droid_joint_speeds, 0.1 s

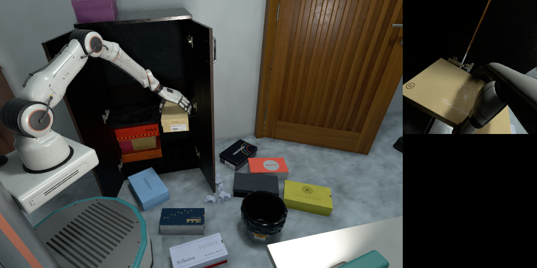R joints -6 57 78 129 -35 -59, 828 -3 582, 14 11 -98, 60 -80 0, 136, tips 21 -20 172, 30 155 172, 6 153 176, -17 153 172, -40 153 142. Torso joints 348. Base. Camera -240 -872 1315, 70 45 -56, 51 -86 -5

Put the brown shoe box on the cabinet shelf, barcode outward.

[-0.14, 0.45, -0.87, 0.64, -0.38, -0.42, 0.00, 0.000, 0.000, 0.000, 0.000, 0.000, 0.000, 0.000, 0.000, 0.000, 0.000, 0.000, 0.000, 0.000, 0.000, 0.000, 0.000, 0.000, 0.000, 0.00]
